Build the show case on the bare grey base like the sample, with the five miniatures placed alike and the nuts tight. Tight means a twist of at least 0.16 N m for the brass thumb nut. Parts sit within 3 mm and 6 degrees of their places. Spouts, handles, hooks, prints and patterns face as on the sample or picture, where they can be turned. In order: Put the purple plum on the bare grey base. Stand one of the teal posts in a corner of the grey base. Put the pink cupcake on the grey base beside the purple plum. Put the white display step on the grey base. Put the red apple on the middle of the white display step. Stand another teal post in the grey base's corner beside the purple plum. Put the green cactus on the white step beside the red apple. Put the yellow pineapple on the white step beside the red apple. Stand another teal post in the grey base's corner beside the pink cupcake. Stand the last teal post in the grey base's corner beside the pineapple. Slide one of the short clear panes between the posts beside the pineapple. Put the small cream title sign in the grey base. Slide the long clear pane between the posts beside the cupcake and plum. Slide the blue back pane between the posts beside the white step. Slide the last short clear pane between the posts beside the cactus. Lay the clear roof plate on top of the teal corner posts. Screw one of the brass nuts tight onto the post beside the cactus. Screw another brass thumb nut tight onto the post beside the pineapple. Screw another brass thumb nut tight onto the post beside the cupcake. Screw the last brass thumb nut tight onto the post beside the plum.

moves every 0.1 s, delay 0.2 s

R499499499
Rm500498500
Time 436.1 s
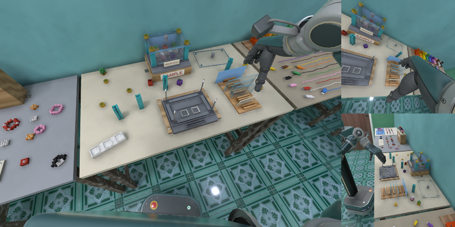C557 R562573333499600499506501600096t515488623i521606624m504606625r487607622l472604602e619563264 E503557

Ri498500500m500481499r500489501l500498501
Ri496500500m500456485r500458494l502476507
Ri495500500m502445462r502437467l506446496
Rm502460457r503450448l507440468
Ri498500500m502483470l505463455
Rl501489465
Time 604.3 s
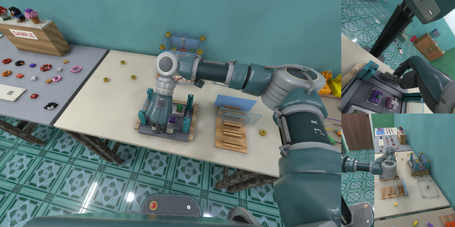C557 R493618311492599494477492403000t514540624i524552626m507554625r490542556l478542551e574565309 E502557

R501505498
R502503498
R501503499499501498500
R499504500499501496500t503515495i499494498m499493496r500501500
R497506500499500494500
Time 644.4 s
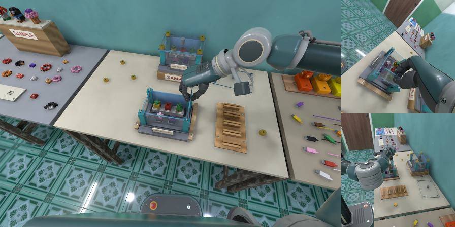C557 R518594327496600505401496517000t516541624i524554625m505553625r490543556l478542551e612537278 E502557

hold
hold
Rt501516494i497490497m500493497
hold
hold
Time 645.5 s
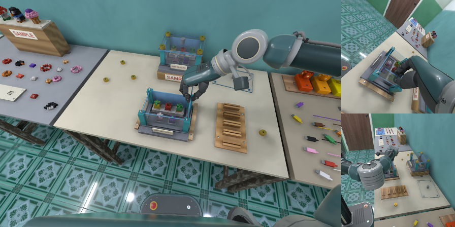C557 R518596328495600499402496517000t515540624i523553626m506553625r490543556l478542551e611539280 E502557

R499522500
R499520500
R499516499
R499513499
R499507500
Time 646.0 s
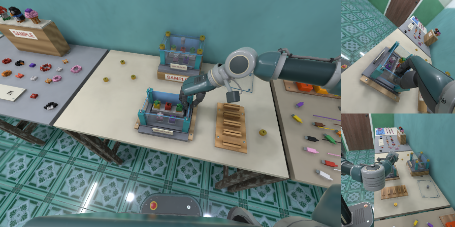C557 R518608328495600499402496517000t515540624i523553626m506553625r490543556l478542551e610542282 E502557

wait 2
Rt501513496i499493497m500495498
Rt500504499i500498499m500498499
Rt500499500i500501500m500501500
Rt500499500i499501500m500501500
Rt500498500i499502500m500502500
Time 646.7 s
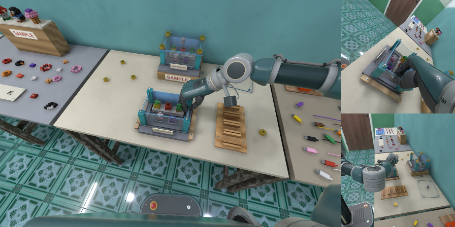C557 R518611329495600499402496517000t516539625i524554626m506554625r490543556l478542551e610544282 E502557

Rt500498500i499502500m500503500
Rt500494500i500507500m500506500r500499501l500499501
Rt500496500r500499502
R499499498i501504500r500498506l501498505
Rr500499504l501499504
Rr500499507l501498504
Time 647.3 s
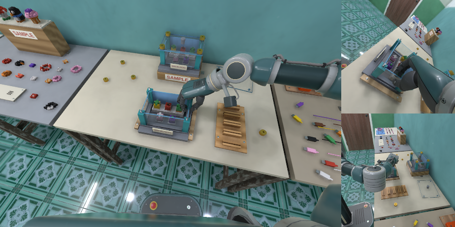C557 R518611328496600499402496517012t516534625i523561626m506560625r490542557l478541552e610544282 E502557

Ri500499499r500499505l501499503
Rt499499500r500499503
Rr500500502l500500502
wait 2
R499490499t500495500i500506500m500505500l500501501
R501481500500501500500t500491500i500509500m500509500
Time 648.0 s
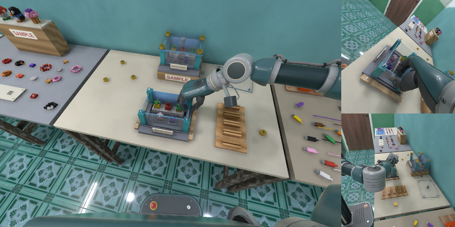C557 R518611328496600499402496517013t515533625i523560625m506561625r490540566l479538559e610544282 E502557

R510474506500503500500
R521474513500506499500e509492486
R532485520500509499500e510495484
R539498525499511500500e510503485
R540505528499512500500e507505489
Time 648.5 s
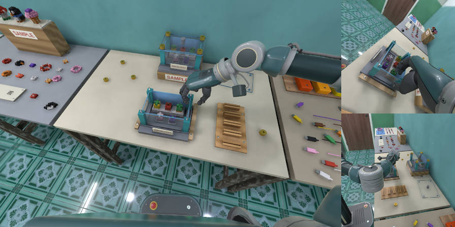C557 R523602331496600499402496521030t515524625i523569625m506569625r490540566l478539560e612541278 E502557

R538506531500512499500
R536506533500513498500
R535506534500514499500
R534506535500515499500
R534505536500515499500e496501507
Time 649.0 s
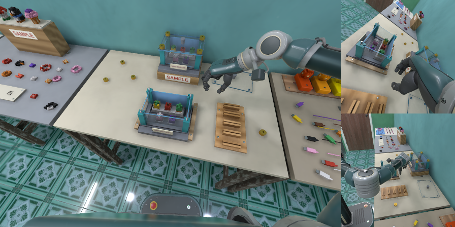C557 R544603347496600499410497543031t515524625i523569625m506570625r490540566l478539560e615543274 E502557

R533505537500514498500e493501512
R532505537501514498500e492502513
R531506537501514499500e490503516
R532506537500514499500
R532505538500513499500
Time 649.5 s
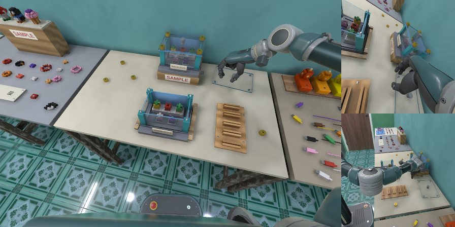C557 R563607368498600499424499565031t515524625i523569625m506570625r490540566l478539560e612544278 E502557

R531506538501512499500
R529510535501510499500
R526514531501508498500
R515518519500505499500
R505518506500503499500
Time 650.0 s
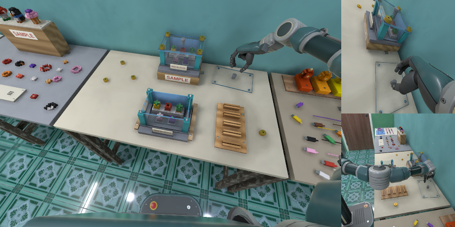C557 R581611388499600500441500581031t515524625i523569625m506570625r490540566l478539560e604549289 E502557

R500511500
Re497500503
hold
hold
hold
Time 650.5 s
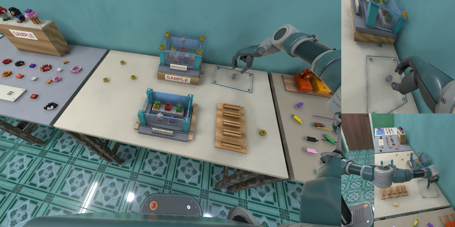C557 R585619393500600499446500584031t515524625i523569625m506570625r490540566l478539560e599553294 E502557

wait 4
R498498498
hold
hold
R499499498
hold
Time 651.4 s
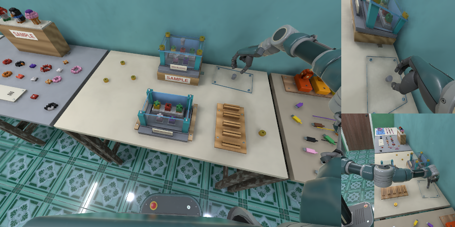C557 R585619393500600500446500584031t515524625i523569625m506570625r490540566l478539560e599553294 E502557

R498500498
R496509498
R495520497
R495525497
R497523497
R498514498
hold
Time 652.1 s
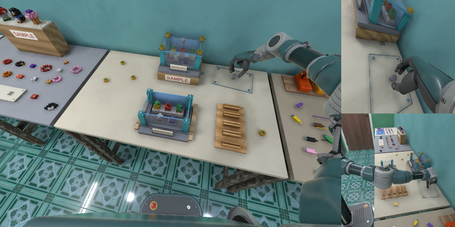C557 R584626393500600500446500584031t515524625i523569625m506570625r490540566l478539560e599557294 E502557

hold
hold
Rt500507500i500496500m500495500
hold
Rt500507500i500496500m500495500
Rt500506500i500496500m500495500
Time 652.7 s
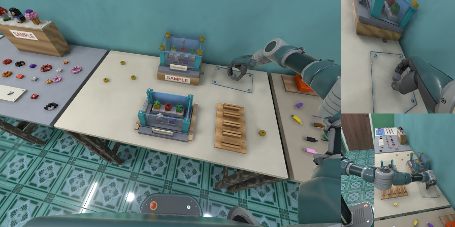C557 R584630392500600500446500584029t515525625i523568625m506569625r490540566l478539560e598559294 E502557

R499499499t500503500i500496500m500495500
Rt500500499i500496500m500495500
Ri500496500m500500499
Ri500495500
Ri500495500
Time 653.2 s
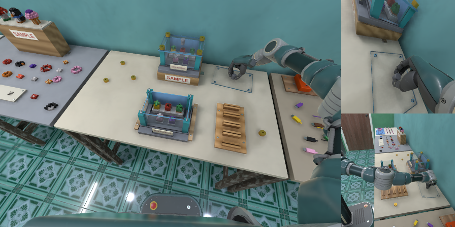C557 R584630393500600500446500584015t515531625i523562625m506561626r490540566l478539560e598559294 E502557

Rt501506499i500499499m500496499r500500499
Rt501511498i499498499m500494499r500500497l501500497
Rt501512497i499497498
Rt501510497i499495498m500495498r500500497
Rm500494498r500500497l501500498
Rr500500497l501500498
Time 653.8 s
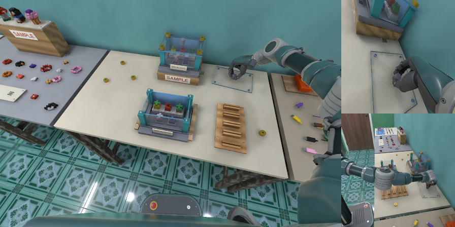C557 R584630392500600500446500584012t515533624i523560625m506560625r490540564l479539557e598559294 E502557

Rr500500497l500500498
Rr500500497l500500498
R499493499
R499484499r500501497l500501498
R498471497
R496457495500499500500e507477495
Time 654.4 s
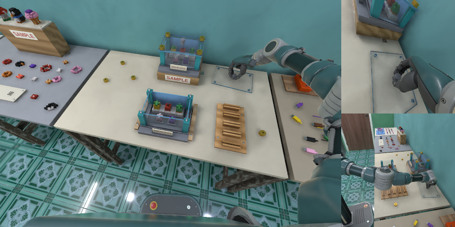C557 R584629392500600500446500584012t515533624i523560625m506560625r490540559l479539554e598559294 E502557

R493450489500498500500t501511497i499495499m500494497r499501499l500501499e510473490
R487452480500498500500t501513496i499494498m500493497e515473483
R482462471i499493498r500501499l500501499e519478477
R477474463500499500500r500502499e520481473
R472484459500498500500i499494498e518486474
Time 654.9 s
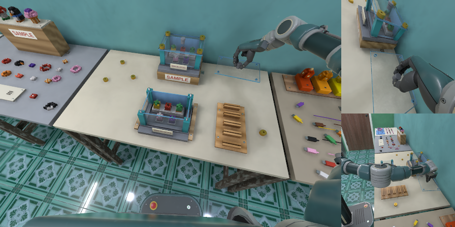C557 R581608388500600500444500583012t515533624i523560625m507560625r490542557l478541552e604545288 E502557

R468489459500498500500e515490476
R463493462500498500500e510492482
R459494465500497500500e506493488
R457493468e502493494
R456493470499498500500e499490498
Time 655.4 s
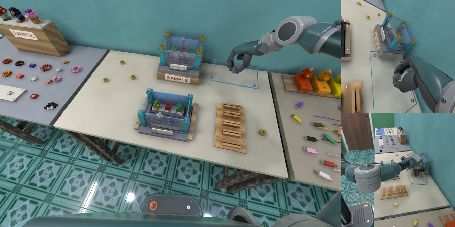C557 R566600368500600501442500581011t515533624i524559625m507560625r490543556l478542551e613537275 E502557

R455493472499498500500m499492496e496490503
R453493474500498501500e494490506
R453493476500498501500e491489510
R453493477500498500500e487487514
R452493477500498500500
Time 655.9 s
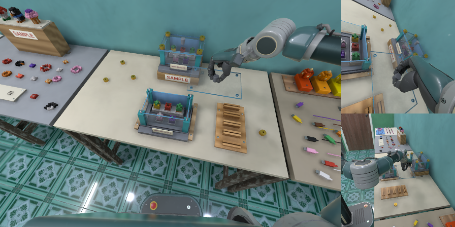C557 R542597353500600500439500579011t515533624i524559625m506559625r490543556l478542551e613532274 E502557

R452494477499498500500
R452493477
R452493478500498500500e477486521
R453495478e475487521
R455499478500499501500e471490522
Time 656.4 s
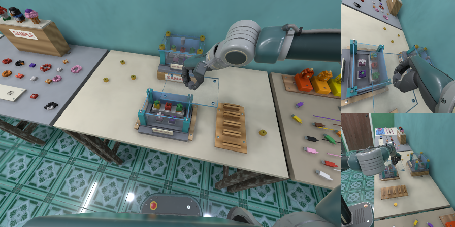C557 R517594341500600500436500577011t515533624i524559625m506559625r490543556l478542551e604525284 E502557

R465506483500499501500
R481513491
R494514496
R499507498
R499501499
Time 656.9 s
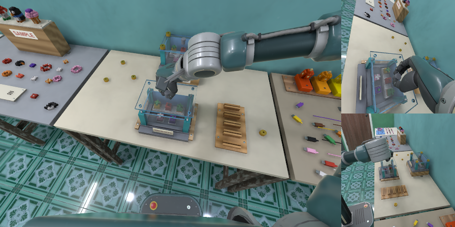C557 R498596332500600500434500575011t515533624i524559625m506559625r490543556l478542551e592522294 E502557

hold
hold
hold
hold
R500500500
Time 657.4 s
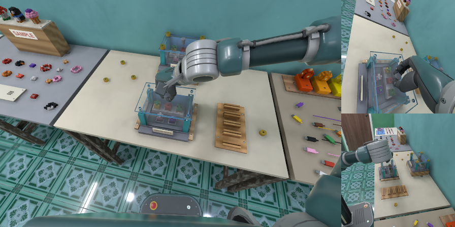C557 R498598332500600500434500575011t515533624i524559625m506559625r490543556l478542551e591523295 E502557

hold
hold
hold
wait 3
R499501498501500500500
R498503498
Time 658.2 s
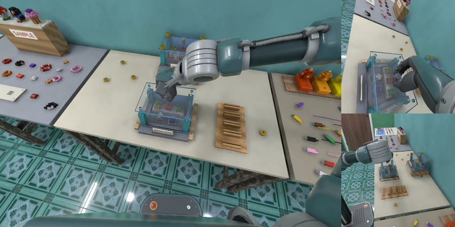C557 R498598332500600500434500575011t515533624i524559625m506559625r490543556l478542551e591523295 E502557

R498504498501501500500
R498503499
R499502499501500500500
hold
hold
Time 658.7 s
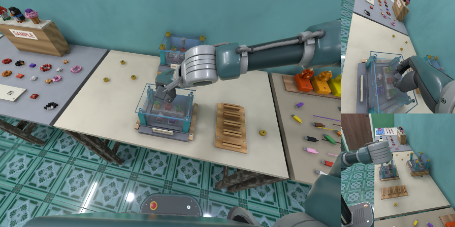C557 R497600332499600501435499576011t515533624i524559625m506559625r490543556l478542551e591525296 E502557

hold
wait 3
R498500499
R498501499
R498502499500501500500
R499502499
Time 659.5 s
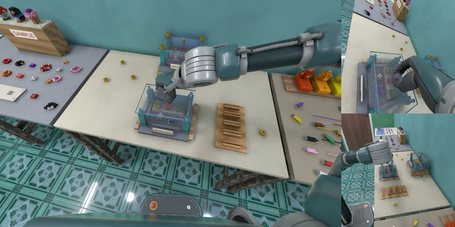C557 R497601332499600502434498576011t515533624i524559625m506559625r490543556l478542551e591525296 E502557

R499502499t500512496m500492496
R499503499
hold
R499500499
hold
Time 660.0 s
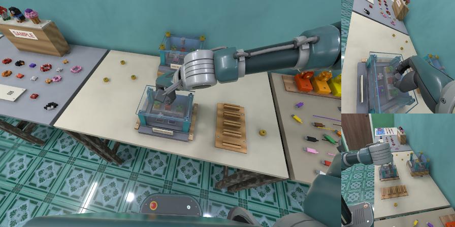C557 R497603332499600502435498576011t515533624i524559625m507559624r490543556l478542551e591526297 E502557

hold
hold
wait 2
R499504499
R499508499
R499506499
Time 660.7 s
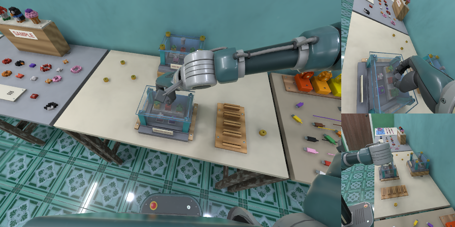C557 R497603332499600502435498576011t515533624i524559625m507559624r490543556l478542551e591527297 E502557

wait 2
Rt500506498i500498499m500496498
Rt500499500i500499500m500499500
Ri500501500m500501500
Rt500499500i500502500m500502500
Rt500499500i500503500m500503500
Rt500498500i500503500m500503500
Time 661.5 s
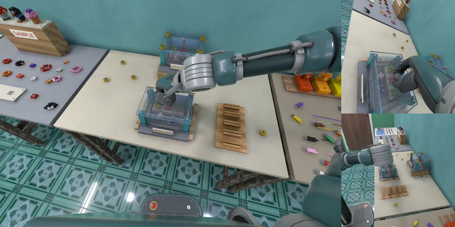C557 R497605332499600502435498576014t515531624i524560625m507560624r490543556l478542551e591528297 E502557

Rt500495500i500506500m500506500r500498504l501498502
Rt500496500r500499503l501497503
Rm500504501r500498507l500498505
Rr500500504
Rr500500504l500500503
R499499499r500500502
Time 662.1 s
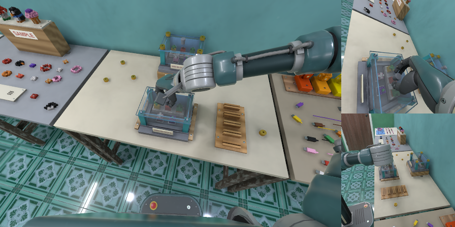C557 R497605332499600502435498576025t515526624i524567625m507567625r490541560l479539554e591528298 E502557

Ri500501501r500500502l501500502
hold
Rr500499501l500500502
Rr500499501l500500501
Rr500499501
R499495499t500496501i500503500m500504500
R499487499e499490496
R504478498500498500500e505483489
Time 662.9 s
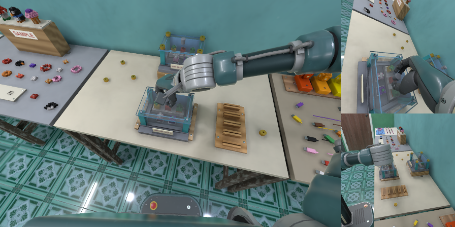C557 R497605332499600502435498576027t515526624i524568626m507568625r490540566l478539559e591528297 E502557

R512472496500495500500t500499500
R524476495500492500500
R537490493500489500500
R546501492500487499500
R548504492500485499500
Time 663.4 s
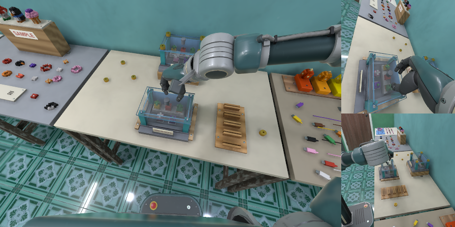C557 R505593331499600502429498570034t515522625i524571626m507571625r490540566l479539559e597522290 E502557

R545503492500483499500
R544504492500482499500
R542504492500482499500
R541503493500482499500e517520471
R540503493500482499500e512514475
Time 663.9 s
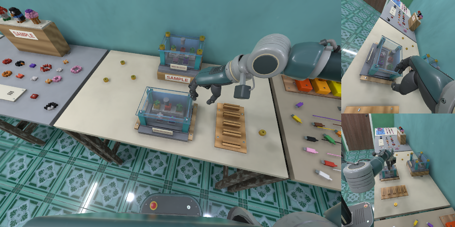C557 R530595327499600501412498547034t515522625i524571626m507571625r490540566l479539559e616533269 E502557

R540503493500482499500
R541503492500482499500
R541503492500482499500
R542503493500482499500
R543503493500482499500
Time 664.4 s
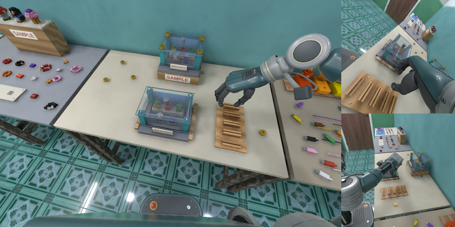C557 R553597323499600501401499516034t515522625i524571626m507571625r490540566l479539559e623541256 E502557

R544503493500482499500
R546504492500483498500
R547504492500485498500e501501495
R547504492499486499500e501500496
R540503494499489499500e500500499
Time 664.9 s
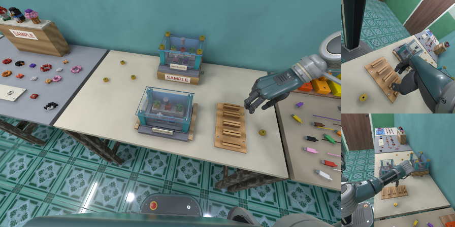C557 R577599319499600501401499484034t515522625i524571626m507571625r490540566l479539559e624546250 E502557

R530502495500493498500
R517501497500496498500
R507500499
hold
hold
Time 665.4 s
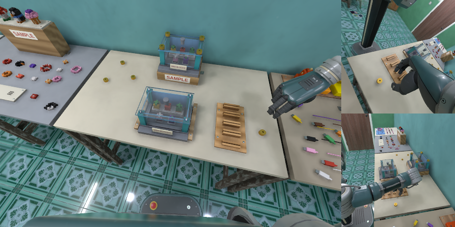C557 R594600317499600500405499469034t515522625i524571626m507571625r490540566l479539559e625546248 E502557

R498499499
R498501499
R499507499e500507500
R499515499e500515500
R499522499e500519501
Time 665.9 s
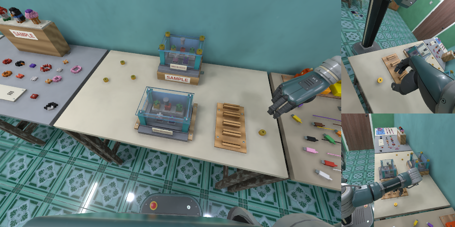C557 R594601317500600500405500469034t515522625i524571626m507571625r490540566l479539559e625546248 E502557

R499521499e500518501
R499517499e499516500
R499518499e500519500
R499519499e500521500
R499519499e500521500
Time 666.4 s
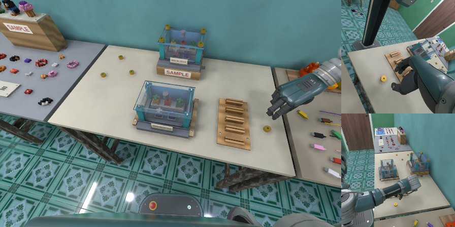C557 R594602317500600500405500469034t515522625i524571626m507571625r490540566l479539559e625545248 E502557

R499519499e500520500
R499516499e500519500
R499509499e500516500
hold
hold
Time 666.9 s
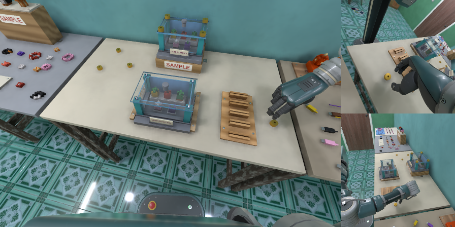C557 R594602317500600500405500469034t515522625i524571626m507571625r490540566l479539559e625545248 E502557

hold
R499501499
hold
hold
hold
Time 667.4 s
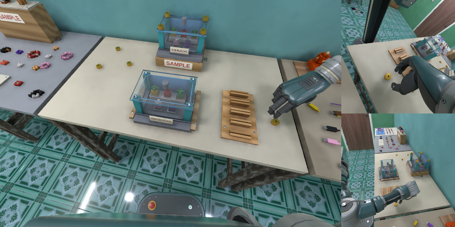C557 R594601317500600500405500469034t515522625i524571626m507571625r490540566l479539559e625546248 E502557

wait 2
R499508493
R499517488
R499523489
R499522494
R499514497
hold
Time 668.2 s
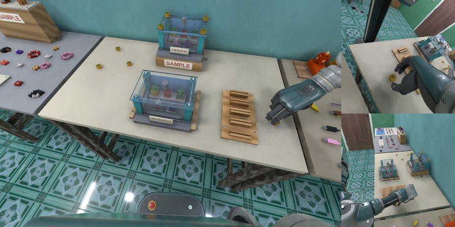C557 R594607314500600500405500469034t515522625i524571626m507571625r490540566l479539559e625548246 E502557

hold
hold
R500502499t500506500i500494500m500495500
R500501499
Rt500506500i500493500m500495500
Rt500506500i499493500m500495500
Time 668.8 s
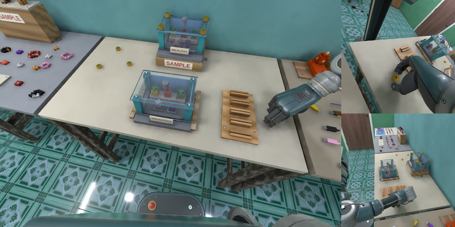C557 R594610314500600500405500469030t515524625i524569626m507569625r490540566l479539559e626548246 E502557

R499500498t500506500i500493500m500495500
Rt501507499i500492499m500495500
Rt501501499i500497499m500494500
R500501499t501506498i499495498m499498499
R499499499t501513497i498493498m499497498r500500498l500501499
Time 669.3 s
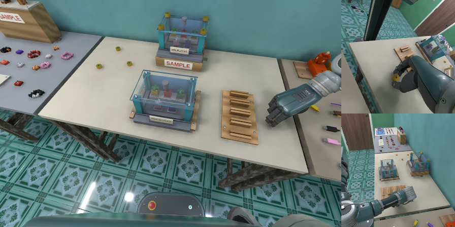C557 R594609313500600500405500469019t514528625i525561626m507562626r490540566l479539559e625548245 E502557

R498491500500498500500t502519495i498491497m499495497r500500497l501500497
R494482501501496499500t502520495i498490497m500494497r500500497l501501497
R479476506501493498500t502518495r500500497
R464475511501489498500r500500497l501500498
R455477515501485497500m500493497r500500497l500500498e490481535
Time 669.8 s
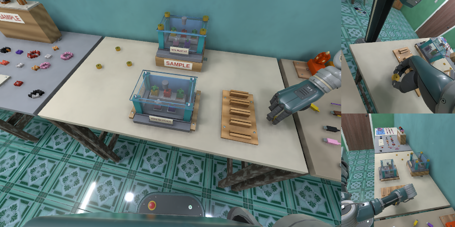C557 R592605314501600501406501466017t515530625i524561626m506561625r490540563l479540556e625548246 E502557

R454480516501483497500
R455481515501483497500r500501497l500500498
R457483513501482497500
R459484513501482496500r500501498l500501498
R460484513501482496500e475482538
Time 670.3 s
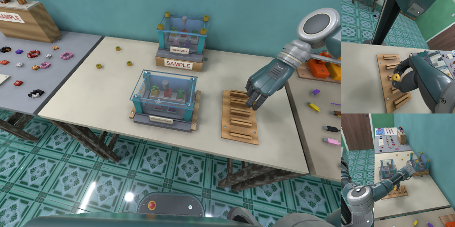C557 R570593322506600503420506440017t515530625i524561626m506561625r490541559l479540553e619539264 E502557

R460484513500482496500r499501499e472481536
R460483513501482496500e468485537
R459483513500483496500r500501499l500501499e465486535
R458483513500483496500e461487535
R456483514500483496500e456486534
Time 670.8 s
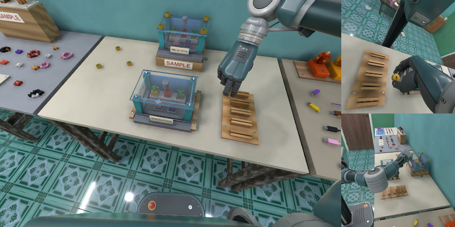C557 R548585330512599507446512417017t515530625i524561626m506561625r490542557l478541552e605529284 E502557

R455483515500483496500e452487532
R454484515500484496500e449490529
R456489514499487496500e451496525
R471502509499492497500e467502517
R488513503500496499500e487506508
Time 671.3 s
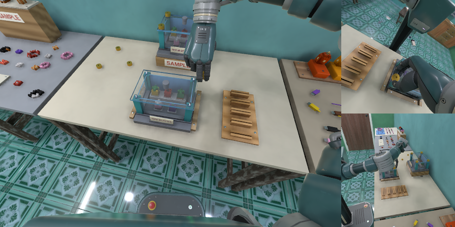C557 R525576338516598510475514404017t515530625i524561626m506561625r490542556l478542551e581522302 E502557

R498512500501498500500
hold
hold
Rt501517495r499501499
hold
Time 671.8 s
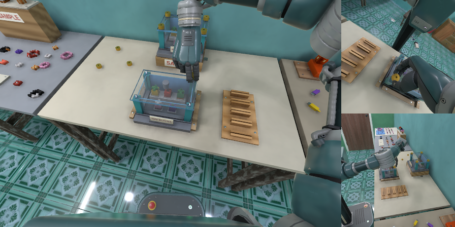C557 R520580340518598511481514403017t515530625i524561626m506561625r490542556l478542551e572523306 E502557

hold
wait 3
R499501500
R499502501
R499503501
R499503500
